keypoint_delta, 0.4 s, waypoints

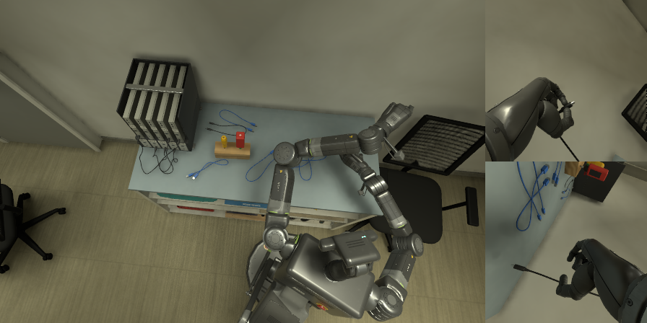R 540 1170 503, 30 37 88, -95 0 33, 18, tips 17 24 107, 17 70 107, 7 44 74, -10 40 66, -21 39 59. L 608 857 516, 55 67 51, -49 75 -45, 1, tips 18 -34 107, 19 -55 107, 7 -45 62, -11 -43 55, -22 -42 51. Base. Camera 1354, 1 93 36, 100 -1 0

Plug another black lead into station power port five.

R500500500504500499496500501t500500500i500500500m500500499r500500500l500500500 L500500500502496502498503498t500495498i501506496m500500500r500500500l500500500 B500500500
